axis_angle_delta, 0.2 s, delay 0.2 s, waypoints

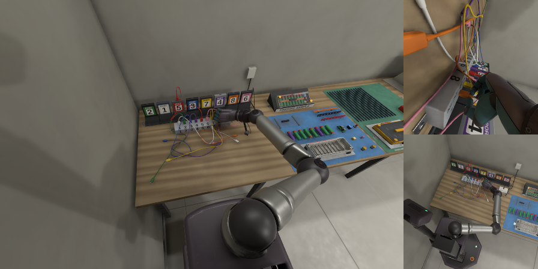R 677 -92 62, 87 23 -43, -23 97 5, 0, tips 18 36 106, 18 59 108, 7 44 72, -10 40 64, -21 39 58. Base. Camera 14 138 760, 60 -12 -79, -19 -98 0

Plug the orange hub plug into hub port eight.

position: -0.1 -0.1 -0.2; rotation: -0.97 0.22 0.13 0.9; gripper: 1.3; thumb: -0.1 -0.8 0.1; index: -0.1 0.7 -0.1; middle: 0.0 0.0 0.2; ring: 0.0 0.0 0.2; little: 0.0 0.0 0.1
base: -0.1 0.0 0.0
